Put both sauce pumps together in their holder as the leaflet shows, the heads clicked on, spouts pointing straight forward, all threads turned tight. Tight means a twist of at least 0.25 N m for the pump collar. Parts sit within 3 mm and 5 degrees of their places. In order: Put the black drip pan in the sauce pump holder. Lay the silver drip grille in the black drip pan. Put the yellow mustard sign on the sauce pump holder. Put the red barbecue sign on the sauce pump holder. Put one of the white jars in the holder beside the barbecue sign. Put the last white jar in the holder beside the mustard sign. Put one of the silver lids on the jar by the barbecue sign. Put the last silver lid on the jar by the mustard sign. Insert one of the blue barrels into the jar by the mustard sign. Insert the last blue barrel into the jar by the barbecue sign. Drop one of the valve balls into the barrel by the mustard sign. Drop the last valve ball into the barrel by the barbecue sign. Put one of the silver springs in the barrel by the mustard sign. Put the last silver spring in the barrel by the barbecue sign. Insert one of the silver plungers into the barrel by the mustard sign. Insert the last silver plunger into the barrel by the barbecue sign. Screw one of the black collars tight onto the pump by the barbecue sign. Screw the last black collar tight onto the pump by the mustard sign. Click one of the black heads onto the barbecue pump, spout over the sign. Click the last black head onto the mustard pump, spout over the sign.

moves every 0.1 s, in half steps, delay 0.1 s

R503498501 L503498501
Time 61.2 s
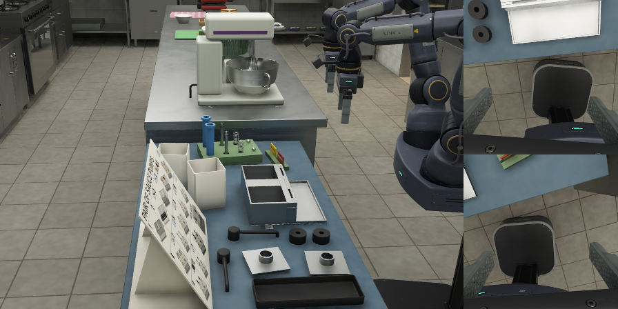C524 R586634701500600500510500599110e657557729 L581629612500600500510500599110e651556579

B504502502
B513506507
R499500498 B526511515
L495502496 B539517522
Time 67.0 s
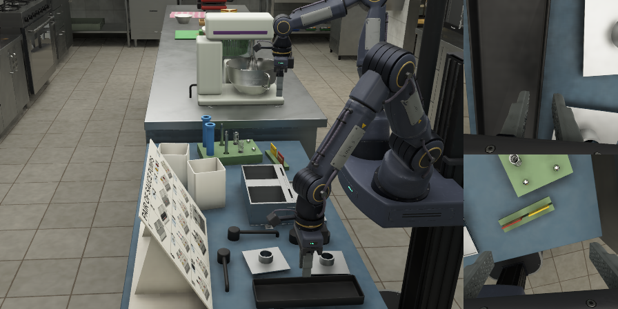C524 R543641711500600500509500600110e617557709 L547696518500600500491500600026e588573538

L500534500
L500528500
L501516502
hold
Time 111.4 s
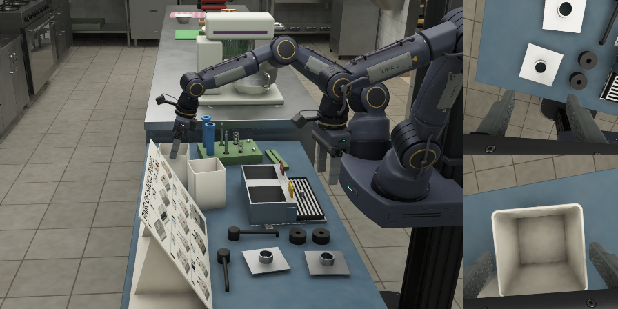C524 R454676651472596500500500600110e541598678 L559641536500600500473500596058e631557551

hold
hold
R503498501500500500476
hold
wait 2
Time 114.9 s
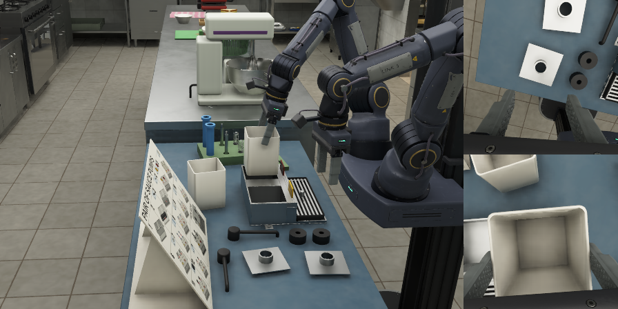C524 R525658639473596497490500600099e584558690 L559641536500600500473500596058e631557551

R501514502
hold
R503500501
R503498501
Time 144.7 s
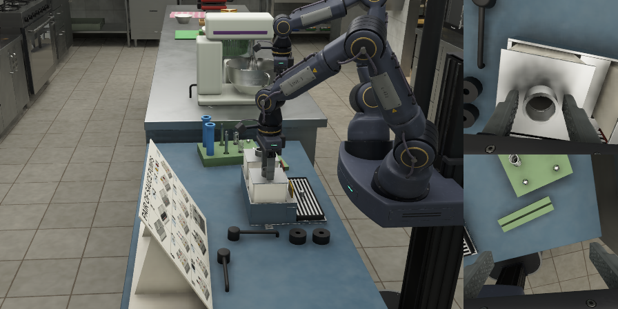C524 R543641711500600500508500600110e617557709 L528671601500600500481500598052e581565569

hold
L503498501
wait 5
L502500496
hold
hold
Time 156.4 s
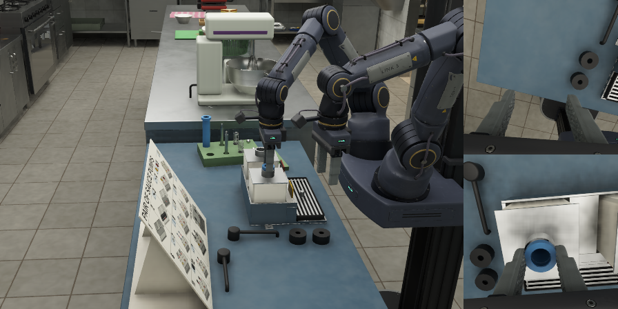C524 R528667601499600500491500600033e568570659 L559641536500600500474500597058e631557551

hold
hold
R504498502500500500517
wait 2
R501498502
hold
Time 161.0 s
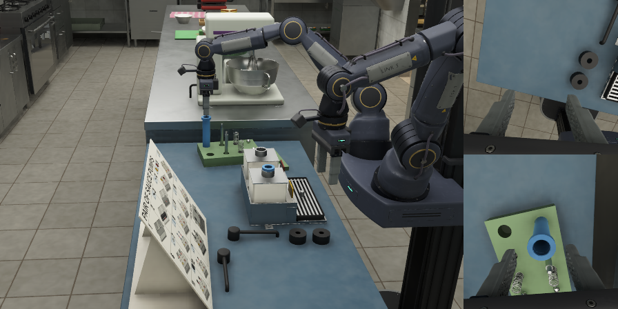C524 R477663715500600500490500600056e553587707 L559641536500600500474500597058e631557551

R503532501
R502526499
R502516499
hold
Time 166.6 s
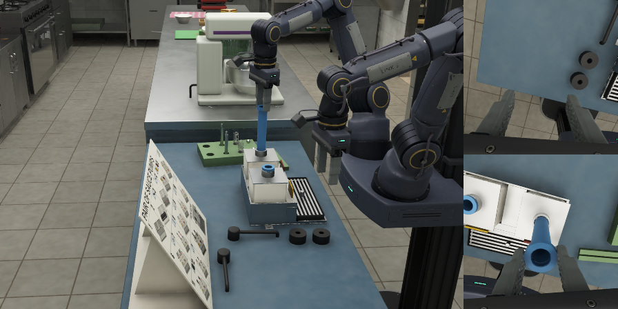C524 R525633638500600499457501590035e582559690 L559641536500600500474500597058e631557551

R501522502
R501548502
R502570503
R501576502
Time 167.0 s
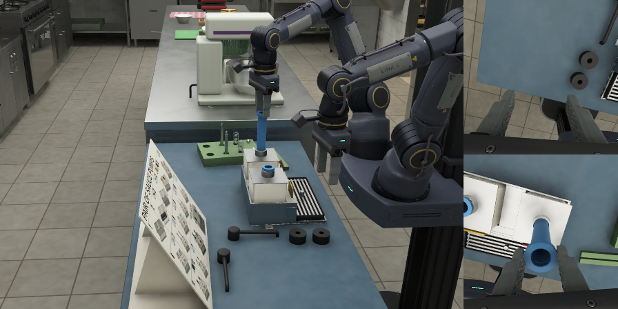C524 R525640638500600499457501590035e581560690 L559641536500600500474500597058e631557551

R503584501
R503582501
R504578502
R502568503
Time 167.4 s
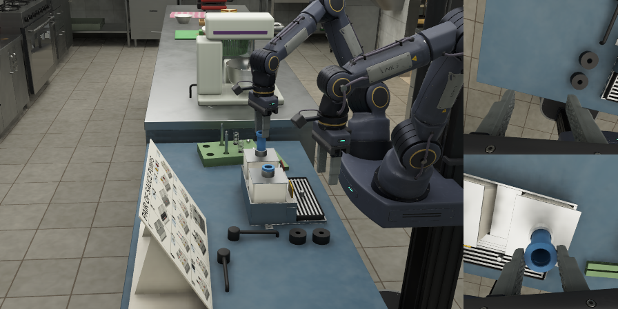C524 R525657638500600499457501590035e576562688 L559641536500600500474500597058e631557551

R501550502
R503532501
R503516501
hold
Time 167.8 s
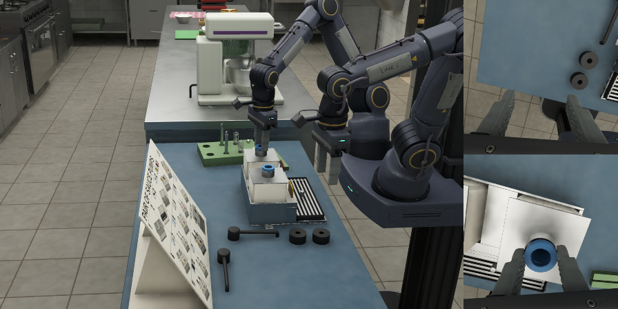C524 R525667639500600499457501590035e571564686 L559641536500600500474500597058e631557551

hold
hold
R501500502500500500515
hold
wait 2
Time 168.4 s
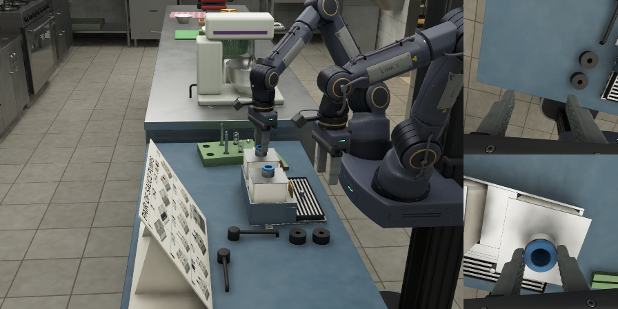C524 R525667639500600499457501590042e571565685 L559641536500600500474500597058e631557551

hold
hold
R503498501
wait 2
R501472502
R501446506500500500497
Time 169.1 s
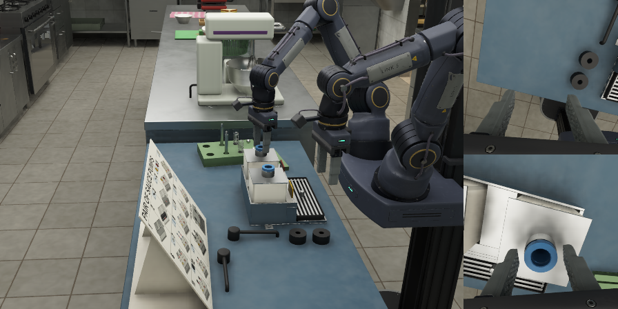C524 R525667639500600499457501590050e571565685 L559641536500600500474500597058e631557551

R501438525
R500454551500502500500
R497488581500504500497
R496522595500504500497
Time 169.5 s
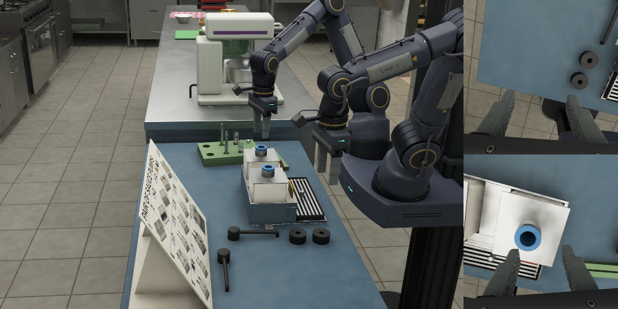C524 R524656645499600499458501591046e577562690 L559641536500600500474500597058e631557551

R496542603502504499500
R498546602
R499546603500504500500
R498544602500504500496
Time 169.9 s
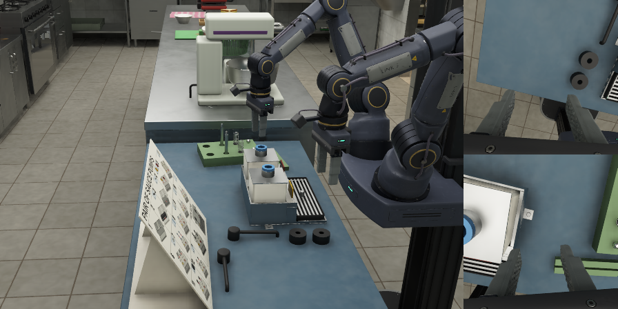C524 R523665666500600499460501592044e580562698 L559641536500600500474500597058e631557551

R496546600501504502500
R498548602503504501497
R496546600502504499500
R496546600500504500500
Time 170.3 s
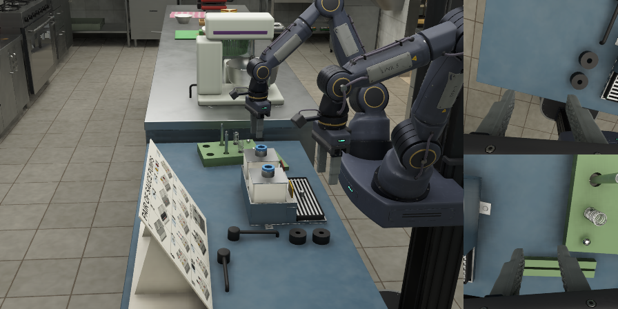C524 R523674687500600500463500593037e579564704 L559641536500600500474500597058e631557551

R498548590501504502500
R498552578501504502500
R498554548
R500548519
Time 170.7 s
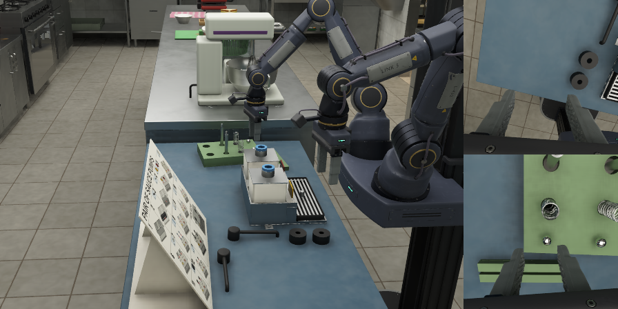C524 R522685704500600500465500594037e575568710 L559641536500600500474500597058e631557551

R502528503
R503510501
hold
hold
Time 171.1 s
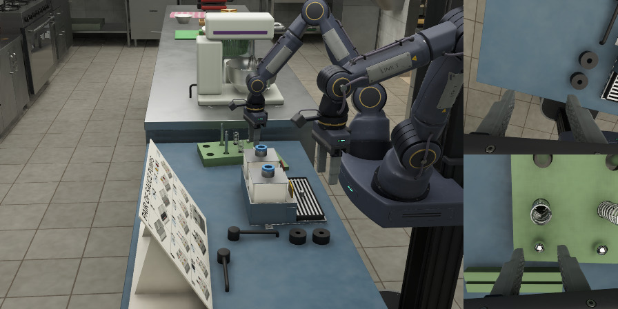C524 R522691706500600500465500594037e571571711 L559641536500600500474500597058e631557551

R502498499
hold
R502498499
R501498497
hold
R502498499
hold
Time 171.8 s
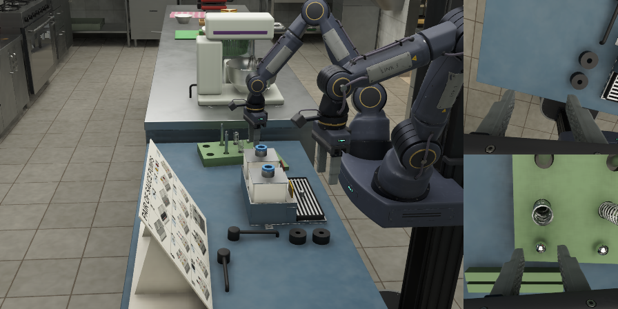C524 R521690705500600500465500594037e571571711 L559641536500600500474500597058e631557551

hold
R503512501
R502526499
R502532499
R502526499
R503516501
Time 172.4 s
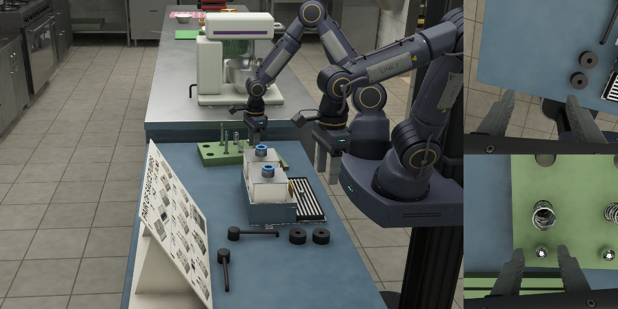C524 R521695705500600500465500594037e568573711 L559641536500600500474500597058e631557551

hold
hold
R502498499500500500463
hold
hold
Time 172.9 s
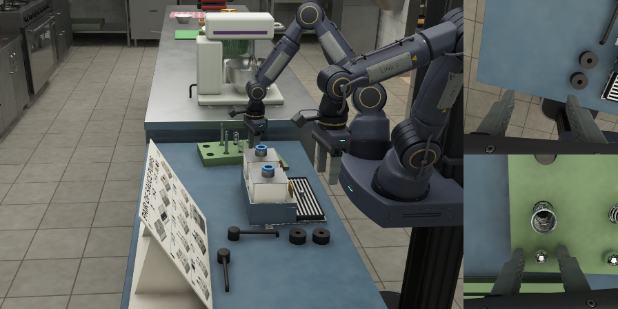C524 R522697705500600500465500594037e567574711 L559641536500600500474500597058e631557551

hold
hold
hold
hold
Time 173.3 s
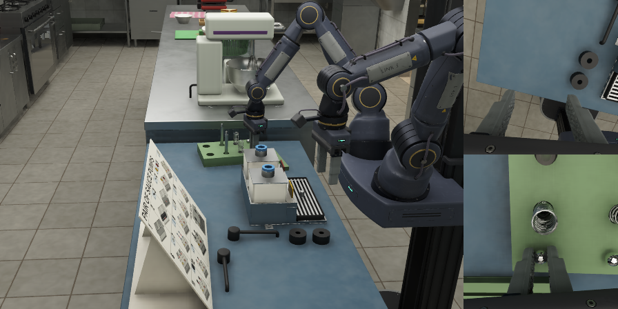C524 R522697705500600500465500594014e567574711 L559641536500600500474500597058e631557551

hold
R501468502
R501438502
R502410499
R502402492
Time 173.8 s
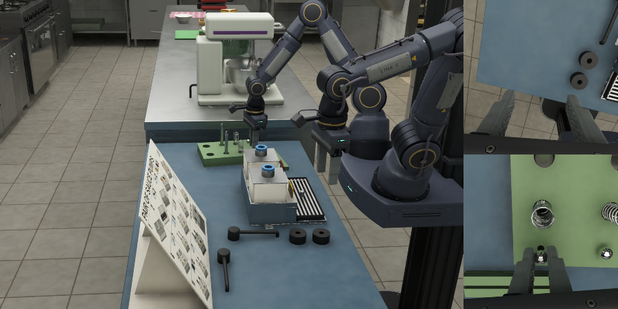C524 R521691705500600500465500594014e571571711 L559641536500600500474500597058e631557551

R503402470
R505414446
R507432417500498500500
R507454403
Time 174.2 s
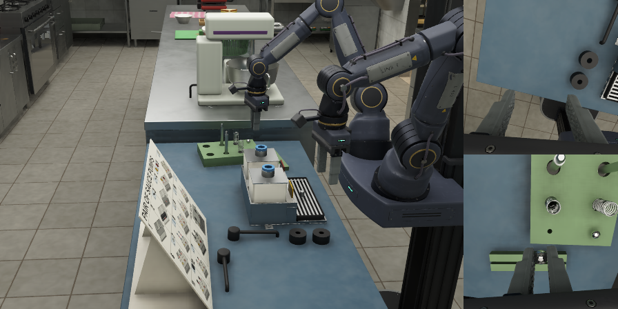C524 R522670697499600500465500594014e584563707 L559641536500600500474500597058e631557551

R509472390500496500500
R509480385
R510486384499496498500e478502471
R510484384e474504469
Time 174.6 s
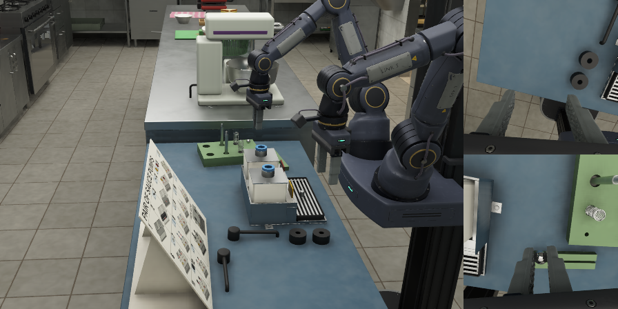C524 R523665677499600500463499593014e583561702 L559641536500600500474501597058e631557551

R510484387500496500500
R509482383
R509484383498496501500
R509486385
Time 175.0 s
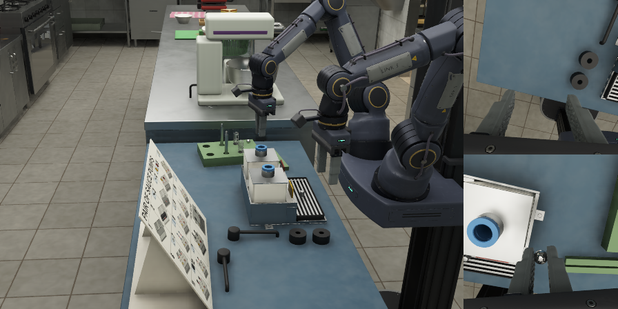C524 R525661653500600501461499592014e578562694 L559641536500600500474501597058e631557551

R509486385
R510484384500496500500
R509484383
R510484387498496501500
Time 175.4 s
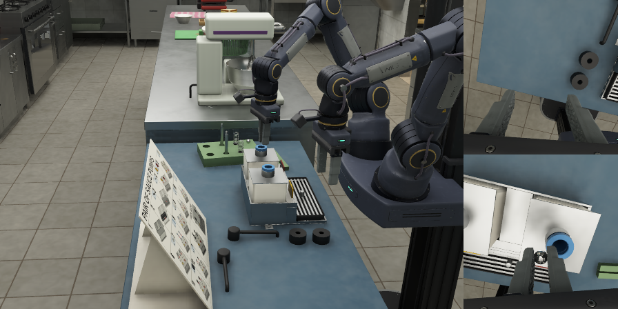C524 R526658629500600500459500591014e572564682 L559641536500600500474501597058e631557551

R510486387
R507490398498498501500
R505510427500498500500
R505526465
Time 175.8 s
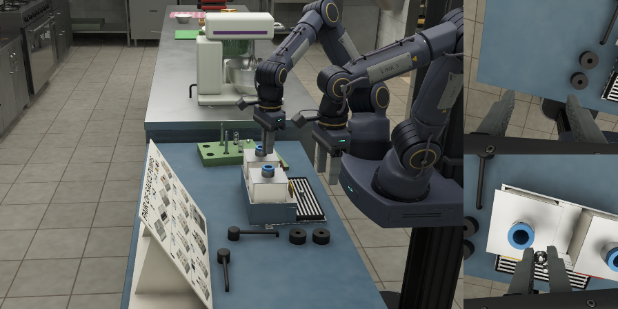C524 R528656606500600500457500591014e568568667 L559641536500600500474500597058e631557551

R503524489
hold
hold
hold
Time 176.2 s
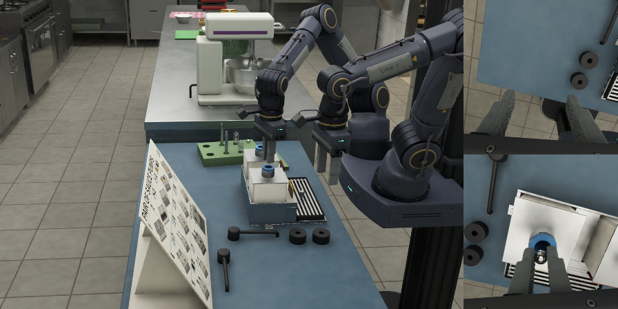C524 R528660601500600500457500590014e566570662 L559641536500600500474500597058e631557551

hold
hold
R501498506
hold
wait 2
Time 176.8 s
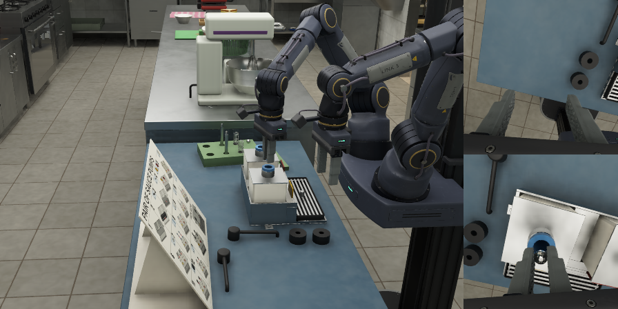C524 R528660601500600500457500590014e566570662 L559641536500600500474500597058e631557551

R502510503
R502520503
R503524505
R502518503
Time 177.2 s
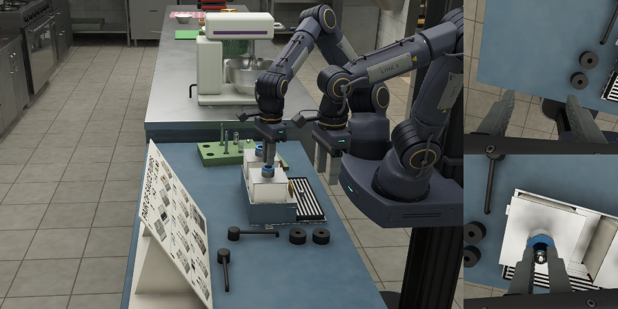C524 R528663601500600500457500590014e566571662 L559641536500600500474500597058e631557551

hold
hold
hold
R503498501498500501510
hold
